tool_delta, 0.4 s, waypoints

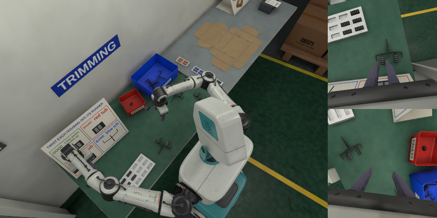R -77 1221 619, -6 100 7, -44 -9 89, 72. L -465 1284 286, 18 97 -16, -69 0 -73, 23. Base. Camera 2141, -4 88 47, 100 4 0

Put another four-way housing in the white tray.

R545370508510497499500 L499501506499500500500 B500500500
